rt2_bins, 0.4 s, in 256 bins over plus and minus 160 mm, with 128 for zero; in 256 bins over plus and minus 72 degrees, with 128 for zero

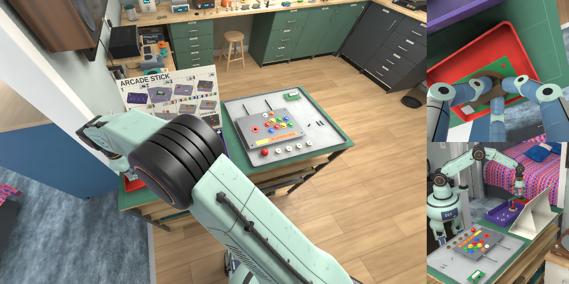R 269 566 65, -1 0 -100, -85 53 1, 15, tips 0 -17 146, 13 7 145, -13 7 146. Base. Camera 43 219 673, 56 7 -83, 13 -99 0

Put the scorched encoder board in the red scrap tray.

0 129 128 123 128 127 128 255 128 128 128 128 128 128 128 128 128 128 128 128
